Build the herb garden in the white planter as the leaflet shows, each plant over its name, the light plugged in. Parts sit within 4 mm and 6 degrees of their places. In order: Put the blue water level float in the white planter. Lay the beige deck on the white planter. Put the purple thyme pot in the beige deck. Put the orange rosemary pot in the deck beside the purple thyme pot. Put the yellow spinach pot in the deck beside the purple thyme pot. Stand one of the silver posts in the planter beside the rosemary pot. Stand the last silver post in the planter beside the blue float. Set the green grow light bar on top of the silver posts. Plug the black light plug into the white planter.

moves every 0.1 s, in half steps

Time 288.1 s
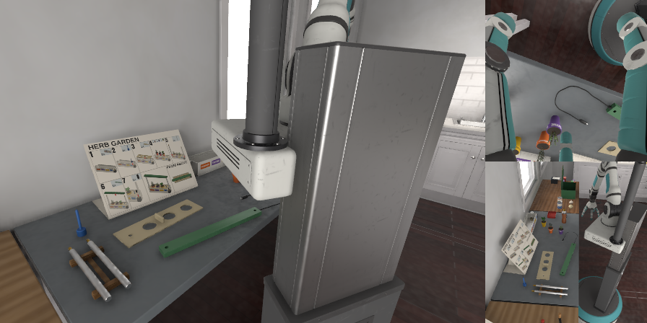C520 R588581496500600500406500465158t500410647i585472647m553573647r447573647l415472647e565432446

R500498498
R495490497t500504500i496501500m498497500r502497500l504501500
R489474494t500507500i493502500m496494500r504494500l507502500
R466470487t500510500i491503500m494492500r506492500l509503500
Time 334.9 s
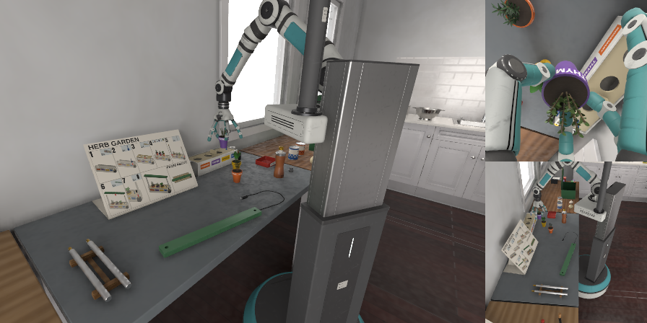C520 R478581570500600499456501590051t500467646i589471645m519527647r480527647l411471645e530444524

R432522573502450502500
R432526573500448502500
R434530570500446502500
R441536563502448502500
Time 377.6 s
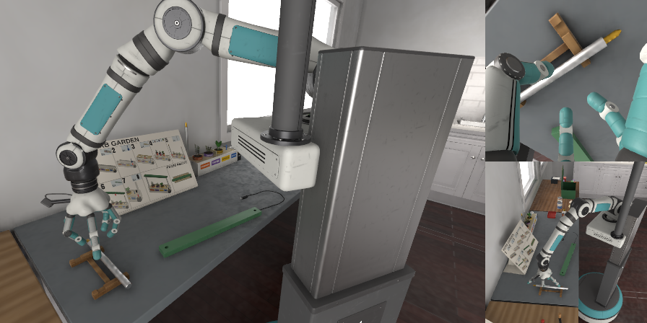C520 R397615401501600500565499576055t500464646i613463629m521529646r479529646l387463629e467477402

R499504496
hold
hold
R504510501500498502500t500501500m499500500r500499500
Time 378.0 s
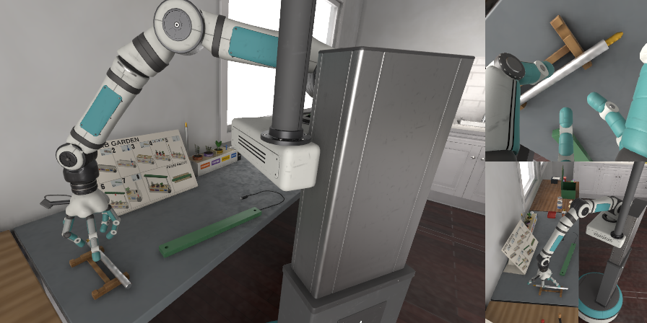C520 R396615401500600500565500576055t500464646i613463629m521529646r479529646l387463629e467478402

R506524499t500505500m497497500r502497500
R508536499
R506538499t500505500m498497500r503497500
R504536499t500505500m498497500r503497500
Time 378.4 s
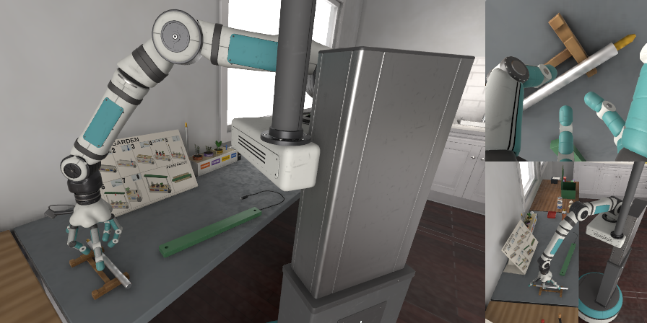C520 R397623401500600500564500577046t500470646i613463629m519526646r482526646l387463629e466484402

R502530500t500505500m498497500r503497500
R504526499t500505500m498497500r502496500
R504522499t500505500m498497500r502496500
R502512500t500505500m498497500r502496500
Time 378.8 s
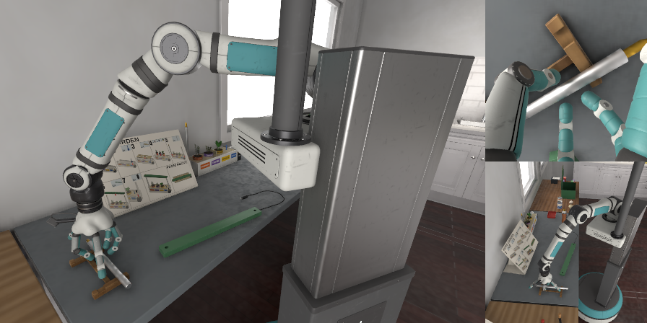C520 R397629401500600500564500577036t500476647i613463629m516522646r484521646l387463629e465489402

Rt500505500m498497500r503496500
R502498500t500505500m497497500r503496500
Rt500505500m497496500r503496500
R502498500500498500500t500505500r503496500
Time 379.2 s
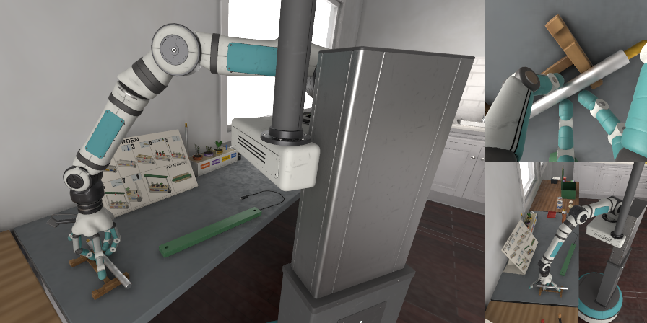C520 R397630401500600500564500577025t500483647i613463629m513518646r488517647l387463629e465490402

Rt500505500m498496500r503496500
Rt500505500m497496500r503496500
Rt500501500m497496500r503496500
Rt500499500m497496500r500500499
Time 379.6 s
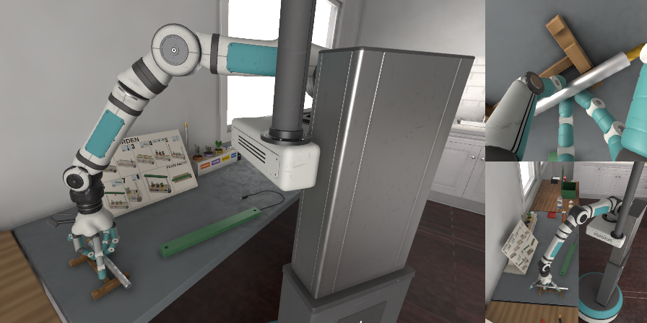C520 R397629401500600500564500577018t500485647i613463629m511515647r490514648l387463629e465490402

Rt500507496i499501501m497496497r504495496l500500501
Rt500520488i495502504m492489492r509487491l505502504
Rt500529479i494502505m487482485r514479485l506502505
Rt500530477i494502505m487479483r514477482l508503507
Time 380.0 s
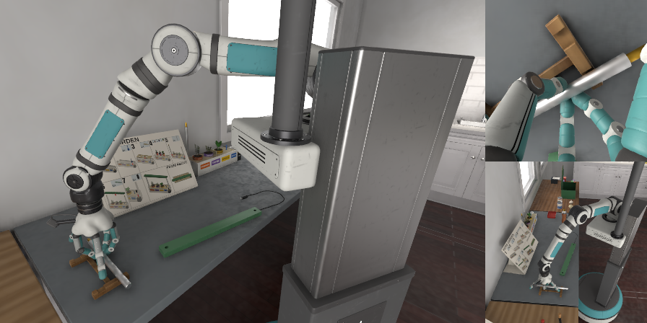C520 R397630401500600500564500577013t500488646i608465633m507514645r492513646l395466636e465490402

Ri494502505r513477483l505502504
R502494500t500528478i494502505m490479485l503501502
R502482500i494502504r512477483
R502468500i494502504l500500499
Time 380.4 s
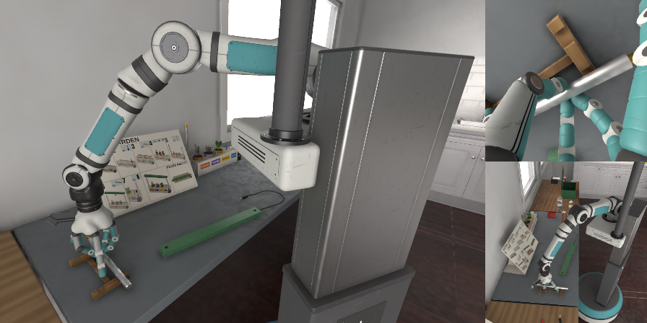C520 R397627401500600500564500577012t500488646i601467638m507514645r493513645l402468641e465489402

R504446499i493502504m491478485r512476483l498499499
R504426499i493502504r511476483
R502408500i493502504
R502398500i494502503l499500499
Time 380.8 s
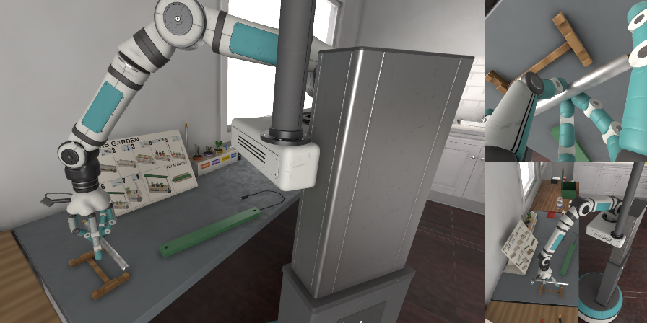C520 R397610401499600500564500577012t500488646i593470643m507513645r493513646l400467640e468476402

R502400500i495502503m492478485
R504412499r510476483l501501501
R504434499l503501502
R502454500
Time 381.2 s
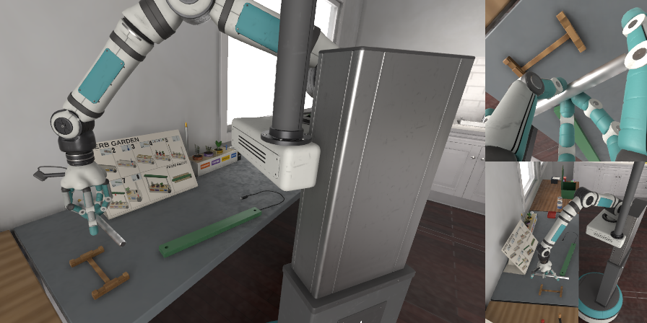C520 R398594400499600500564500577012t500488646i589471645m507513645r493513645l402468641e473462402

R502476502r509475483l501500500
Rm493478485l501500500
hold
Rl504501502
hold
Rm494477486r509475483l504501502
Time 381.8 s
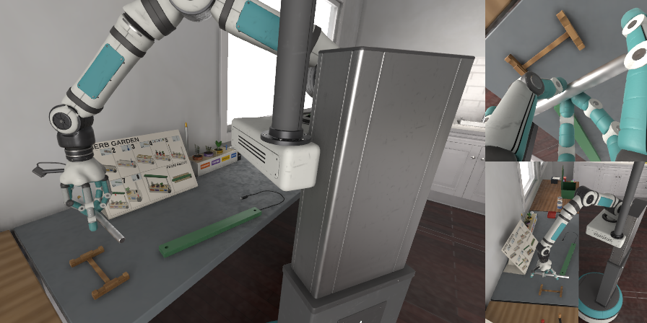C520 R398592401500600500564500577012t500488646i589471645m507513645r492513646l407470643e474460402

B503498500
Rr508475483l503501501 B510493500
R502498502 B520487500
B530480500
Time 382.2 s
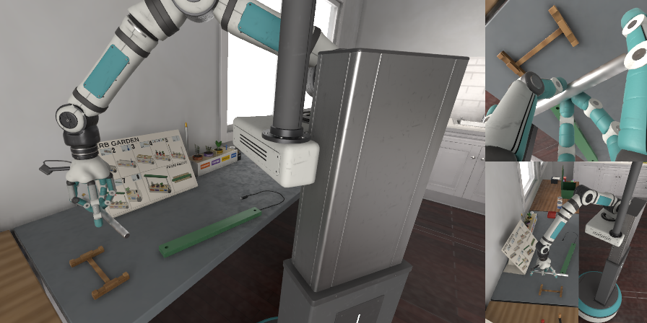C520 R399592407500600501564500577012t500488646i589471645m507513645r492513645l410471645e475460407

B539475500
Rm495477486r507475483l501500500 B545471500
R500498502498500500500 B548469500
B548468500
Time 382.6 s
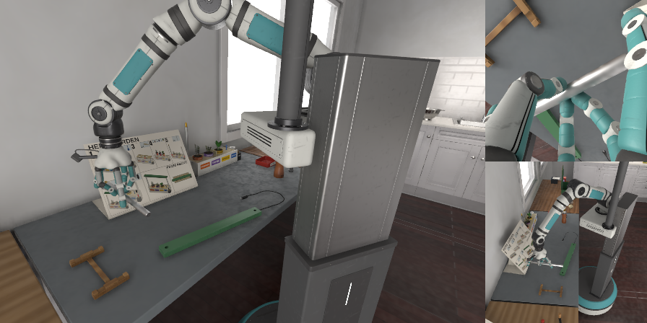C520 R404592431500600500564500577012t500488646i589471645m508513645r492513645l411471645e480460429

B546469500
B542472500
Rt499529478m496477487r506474484 B536477500
B528482500
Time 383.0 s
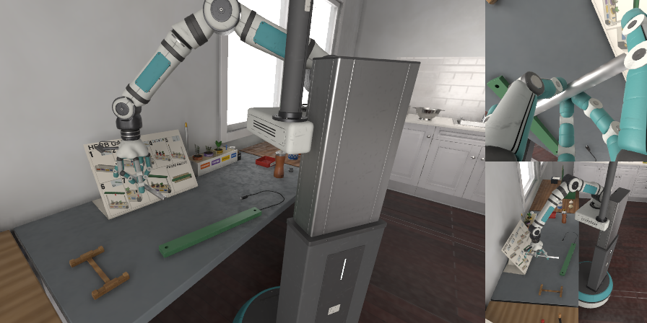C520 R409592450500600499564501577012t500488646i589471645m508513645r492513645l411471645e485461451

B518488500
hold
hold
Rt499530477m497477487
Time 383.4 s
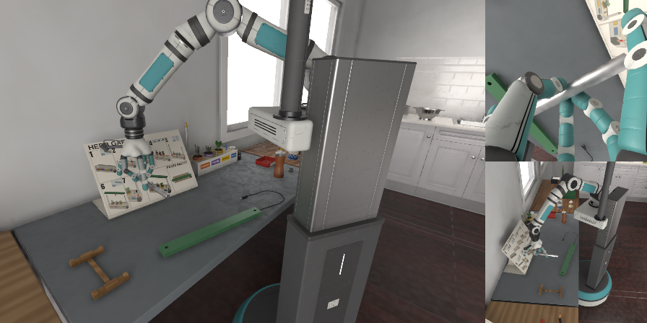C520 R410592454500600500564500577012t500488646i589471645m508513645r492512646l411471645e486461456

hold
hold
hold
hold
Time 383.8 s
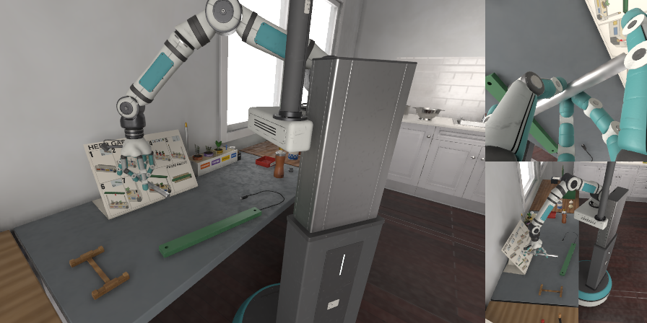C520 R410592455500600500564500577012t500488646i589471645m508513645r492512646l411471645e486460457

Rt499530477m498477487r505474484
hold
hold
R514488510500502500500
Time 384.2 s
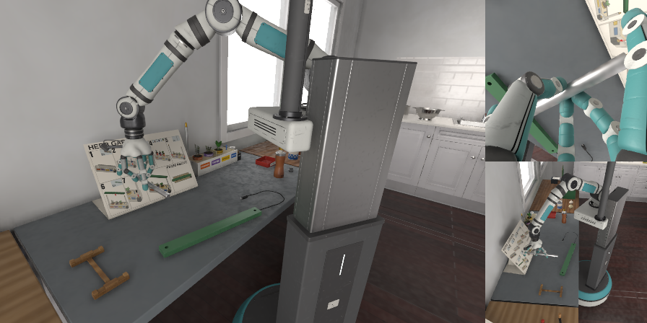C520 R410592455500600500564500577012t500487646i589471645m508513645r492512646l411471645e486461457

R526476525500504498500
R539472543500506498500t499530477m499477487r504474484
R549474559502506500500
R557478574503506506500
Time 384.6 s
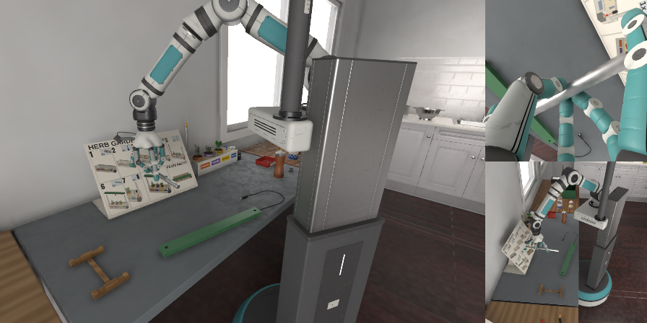C520 R419587466499600500567500574012t500487646i589471645m508512645r492512646l411471645e491453461

R559482584503506510500
R556486591504504514500t499530477m500477488
R554490591507502517500
R552492593509502517500
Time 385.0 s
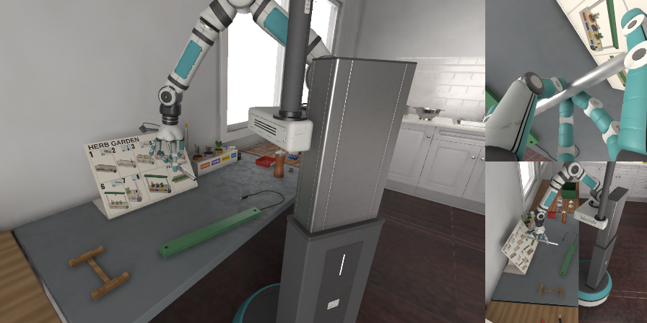C520 R431584486488599504569505572012t500487646i589471645m508512645r492512646l411471645e499442470

R550492594509504517500t499530477r503474485
R548494594509504519500
R548496594511502521500
R546496594513502518500
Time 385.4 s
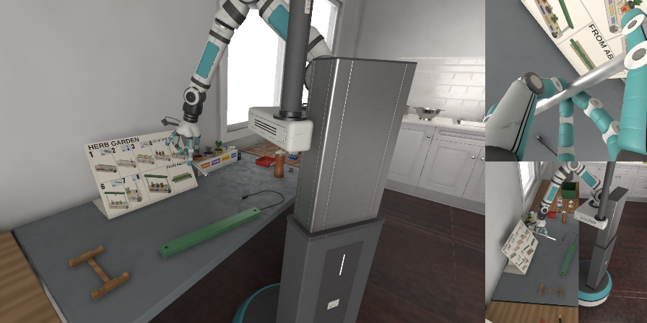C520 R440583507474596512569510571012t500487646i589471645m508512645r492512646l411471645e507437479

R544494595513502518500
R540494591513504518500t499530476m501478488r502474484
R537494588513504516500
R538492591514502516500
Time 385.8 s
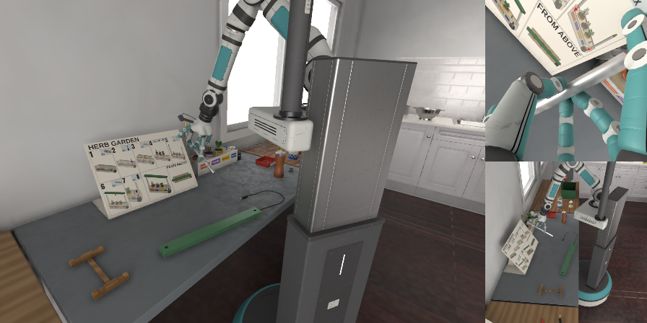C520 R447583524463591520569513571012t500487646i589471645m508512645r492512646l411471645e512436488

R539490599516504516500
R541490599518504515500
R539490599521504517500
R539488597523504517500t499530476m502478489r501474485
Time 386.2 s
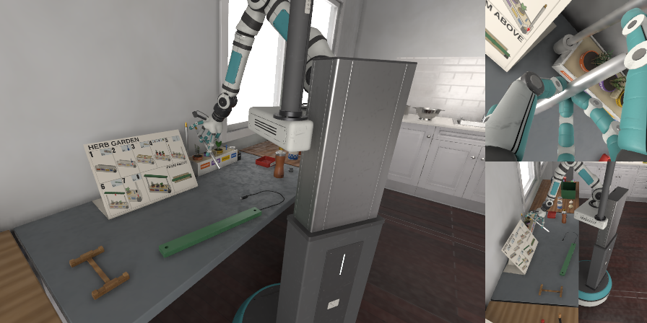C520 R456581550452580535570511571012t500487646i589471645m508512645r492512646l411471645e518437498

R538488595522504515500
R538486595522504513500
R536484596524502513500
R538484595526502514500
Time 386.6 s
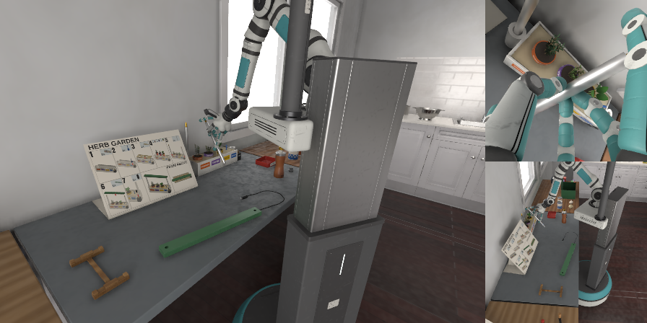C520 R464578571445568549570506571012t500487646i589471645m508512645r491512646l411471645e523441508

R538482595528504514500
R538480593530504512500t499531476m503478489
R540478593530504512500
R542476593530504514500
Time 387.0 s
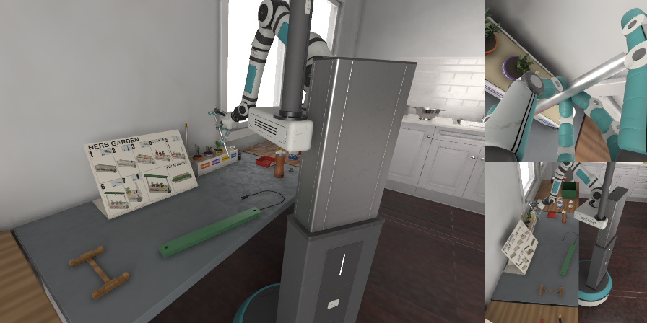C520 R472573593441550563572497570012t500487646i589471645m508512645r491512646l411471645e529447518

R542476593532504513500
R542476591532504513500
R542476591535504515500t499531475m504478489r500474485
R544476591533506519500
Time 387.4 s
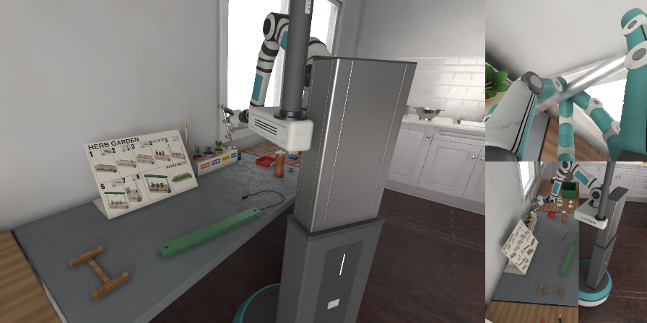C520 R481567614439526575575488566012t500487646i589471645m509512645r491512646l411471645e535456529

R544480591530506524500
R539494585522508527500
R533510576511508531500
R523520557504506526500
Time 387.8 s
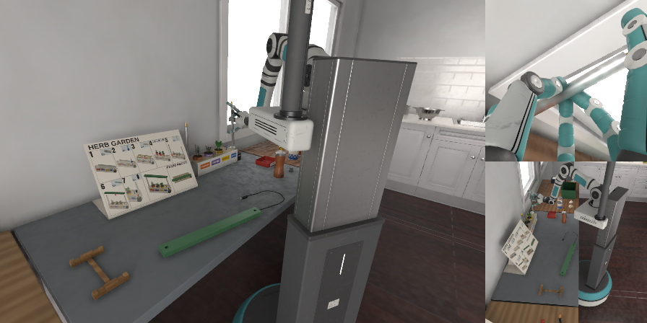C520 R489567633440503580580495560012t500487646i589471645m509512645r491512646l411471645e540472538

R513524534500504516500
R506516513499502508500
R502504502t499531476m505478490r499473486
hold
hold
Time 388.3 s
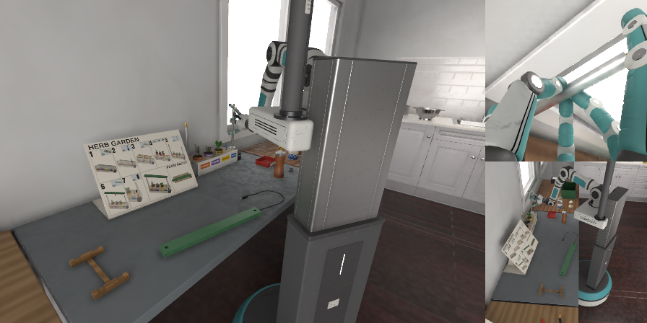C520 R490570636441500581581500559013t500487646i589471645m509512645r491512646l411471645e541480541

hold
Rt499531475r499473485
hold
R501498496
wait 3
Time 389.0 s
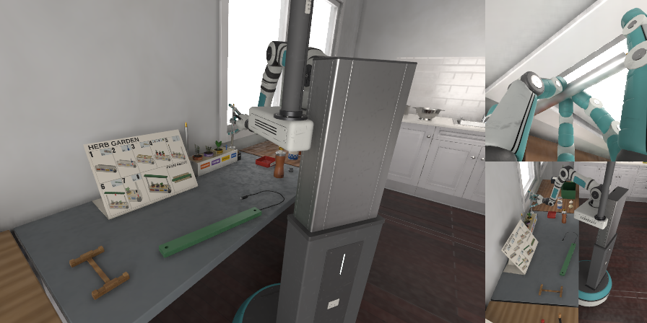C520 R490570636441500581581500559013t500487646i589471645m509512645r491512646l411471645e540479541

R502500498498500498500t499531475m506478490r498473485
R502504498497500496500
R500506498
R500508498498500498500
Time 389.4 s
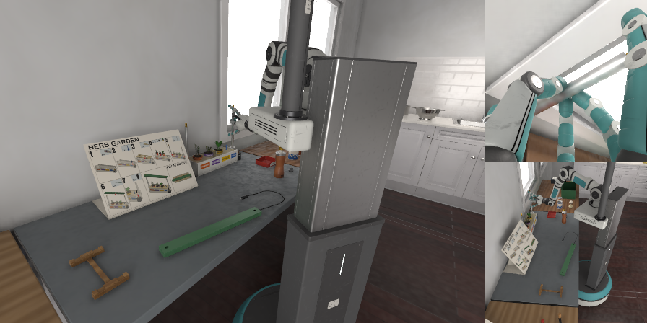C520 R489572635441502581581499559013t500487646i589471645m509512645r491512646l411471645e540479541

R502510498
R504508497
R504508499
R502508500
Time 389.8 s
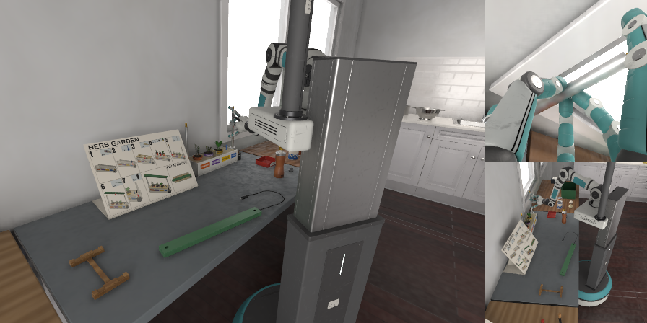C520 R489574635441503581581499559013t500487646i589471645m509512645r491512646l411471645e540481541

R502510498
R502510498
R502508498t499531475m507478490
R502508498t499531475
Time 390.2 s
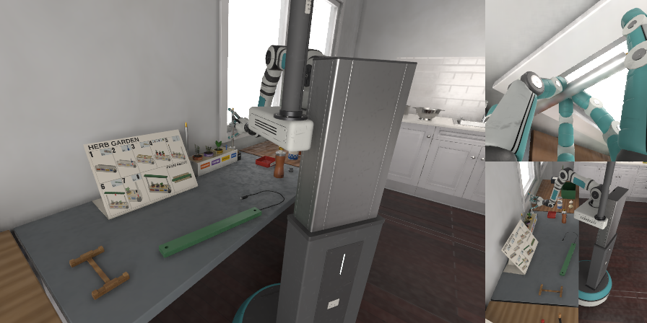C520 R489576635441503581581499559013t500487646i589471645m509512645r491512646l411471645e540483541

R502510498t499531475
R504510499t499531475
R504508499t499531475
R502508498t499531475
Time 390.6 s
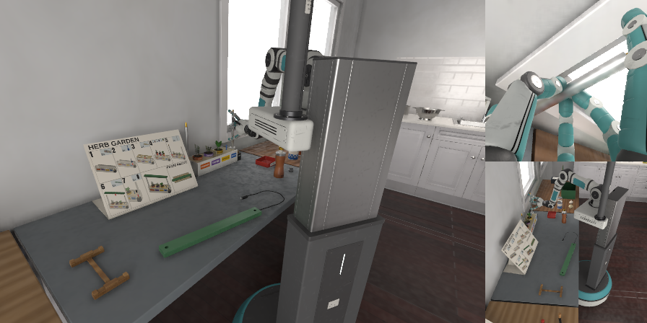C520 R489579636441503581581499559013t500487646i589471645m509512645r491512646l411471645e540486542

R502508498t499531475
R502508498t499531475
R502508498t499531475m508478490
R502508500t499531475
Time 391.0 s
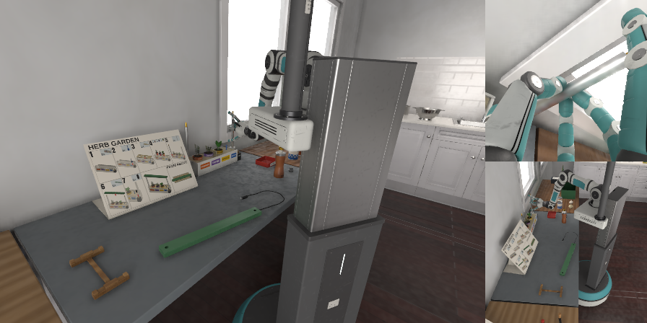C520 R489582635441503581581499559013t500487646i589471645m509512645r491512646l411471645e540488542

R502508500t499531475
R504510497t499532475
R504510497t499532475
R502508498t499532475
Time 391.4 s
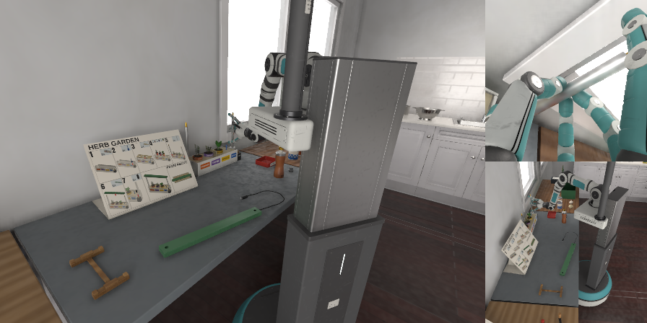C520 R489584635441503581581499559013t500487646i589471645m510512645r491512646l411471645e540490542

R502508498t499532475
R502508498t499532475
R502508500t499532475
R502508500t499532475
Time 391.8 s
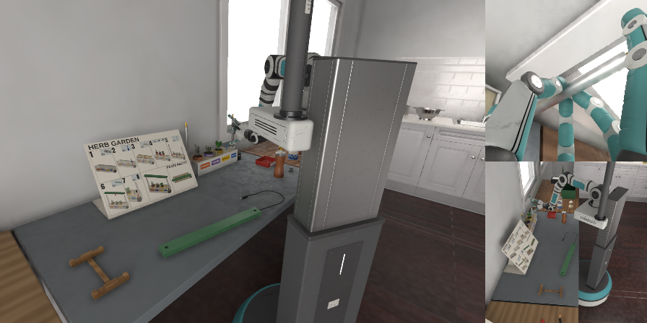C520 R489587635441503581581499559013t500487646i589471645m510512645r491512646l411471645e540493542

R502506498t499532475r497474486
Rt499532474
Rt499532474
Rt499532475
Rt499529477m503481491r501476487
Rt499514491m500492497r502490495
R504498497t500499500m501500500r499500500
Rm501500500r499500500
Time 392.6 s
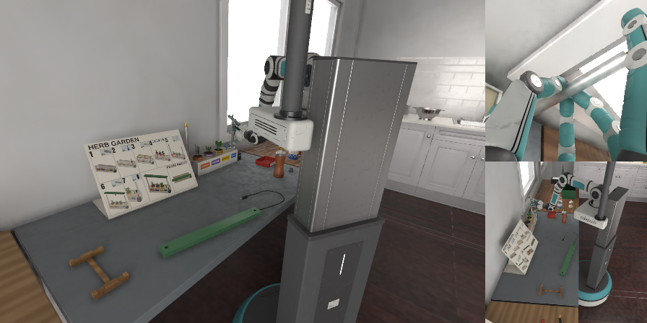C520 R489587635441503581581499559014t500486647i589471645m509513646r492513646l411471645e539493543

R506496497m501500500r499500500
R509488491t500500499m501500500r499500500
R514478482t500498499i503499499m502502500r498501500l497499499
R519470475t500493499i507498496m505505500r495505500l493498497
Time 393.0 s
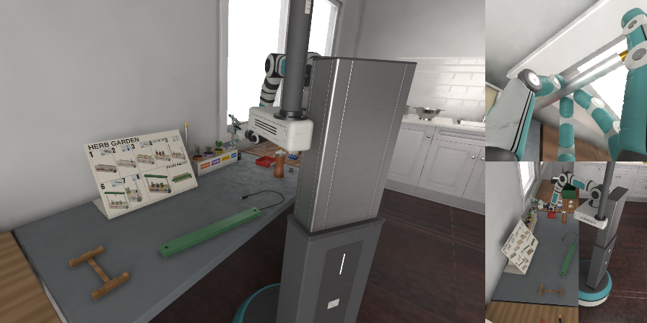C520 R491585633441503581581499559017t500484646i590471645m511514646r491514646l411471645e540490542

R522468470t500490500i513496492m506508500r494508500l486496492
R512476460498498500500t500489500i513496492m507510500r493509500l485495490
R500490447492496497500t500489501i512496491m507511501r493510501l486496490
R486500429487494496500t500489501i510496492m507511501r493510501l490497492
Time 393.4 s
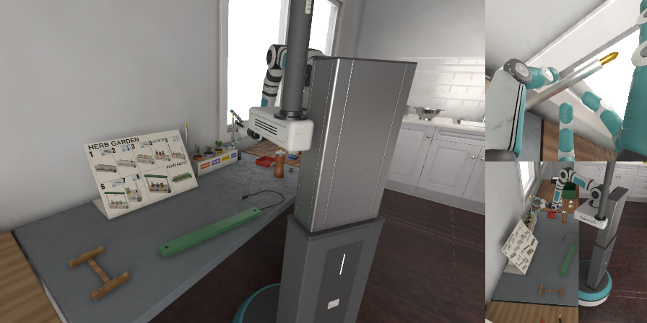C520 R493581625440506580580500560042t500471646i604466636m518524646r483523646l395466635e541481541

R477506410485492492500t500489500i508497493m507510501r493510500l494498495
R473512401482490488500t500489500m507510500r493509500l496499497
R473514399480490485500t500489500m507510500r493509500
R473518399479490481500t500489500m507510500r493510500
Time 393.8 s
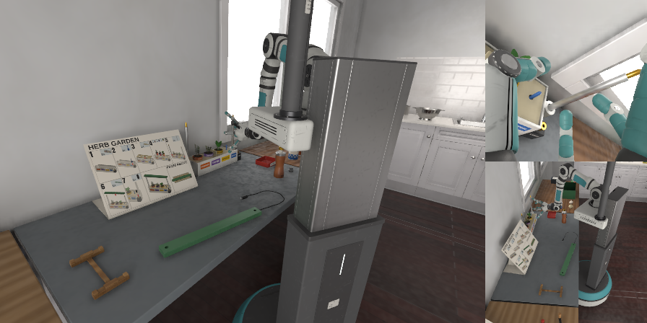C520 R487584604436522574576502565071t500457647i612464630m526536647r475534647l388464630e535471536

R473518399481488479500i501500499m504506500r495506500
R475518399481486479500m502502500
R475516399482486476500r499501500
R475516399484484476500m500499500l500500499
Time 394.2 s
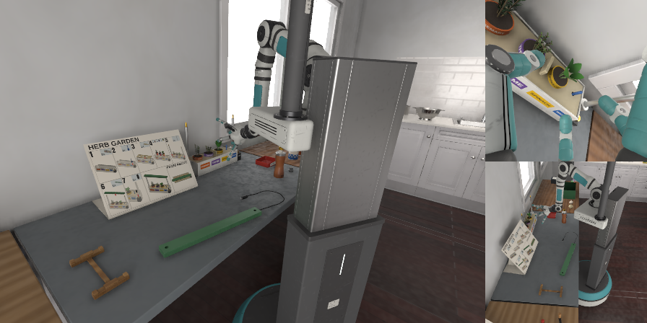C520 R480589581435543563570500572085t500450647i613464629m530541647r470540647l388464630e528461528

R477514398484482476500
R479514398486482476500
R479512398488480475500
R479512398488478475500
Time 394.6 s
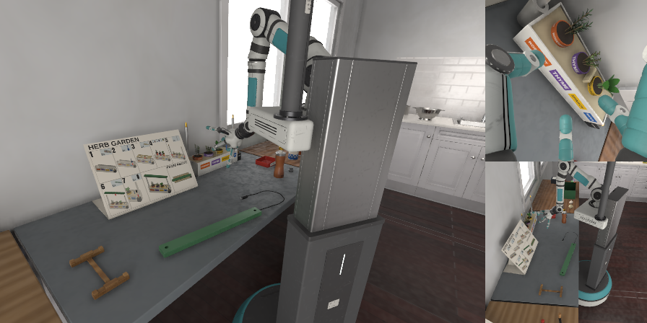C520 R475593558437561549558495581085t500449647i613464629m530541647r470540647l388464629e521454519

R481512398488478475500
R485510395491476477500
R485508395493474477500
R487510397493474477500
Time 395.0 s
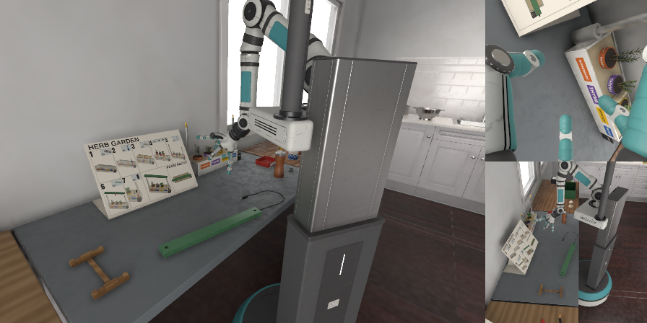C520 R470596535442575533542492590085t500449647i613464629m530541647r470540647l388464629e514448507

R487510395495472477500
R491508394495470477500
R491508394495470477500
R493508396497470476500
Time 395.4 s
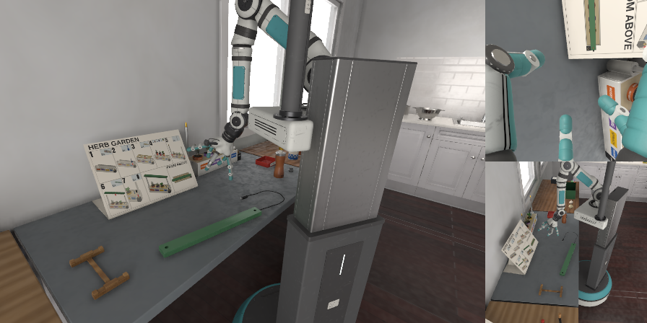C520 R467599511452586518520490598085t500449647i613464629m530541647r470540647l388464629e507444494

R495508396498468476500
R498510393498466476500
R500510393499466478500
R503512394499464478500
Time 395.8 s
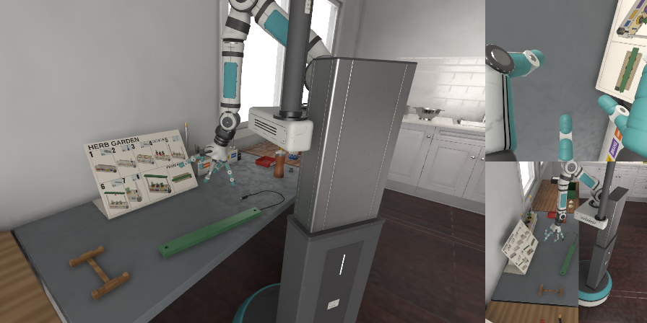C520 R466601490463593509496489599085t500449647i613464629m530541647r470540647l388464629e502442479

R507514394498464476500
R511516395498464476500
R515516397501464478500
R523518408501468480500
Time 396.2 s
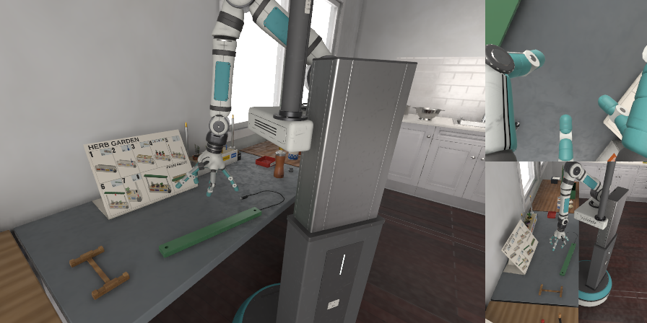C520 R469605464481598500464493593085t500449647i613464629m530541647r470540647l388464629e498443463

R527520419501472482500
R528522431502476484500
R523518450501484490500
R522514469501490494500
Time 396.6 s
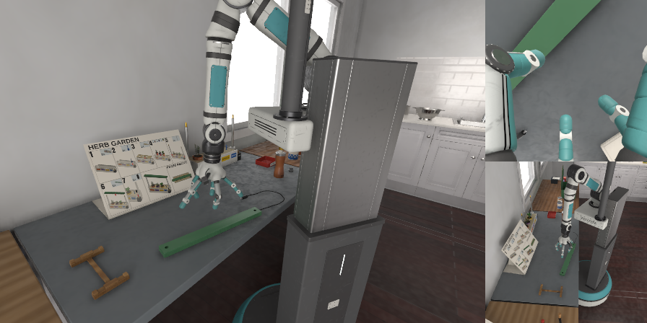C520 R473610449493600499448497585085t500449647i613464629m530541647r470540647l388464629e495447451

R519512477501492496500
R517512477499492496500
R517512477499492496500
R517512477499492496500
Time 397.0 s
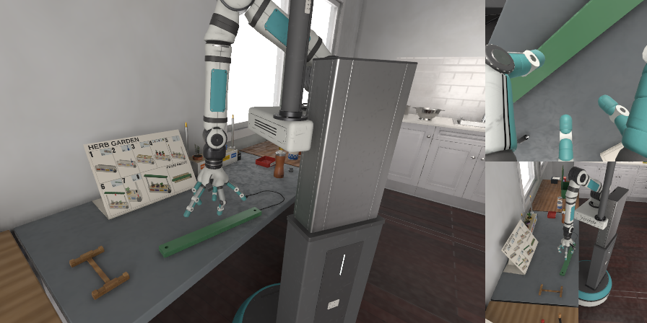C520 R477613444497600500442498582085t500449647i613464629m530541647r470540647l388464629e494449447

R517516479499492496500
R519518479499492496500
R514512488499494496500
hold
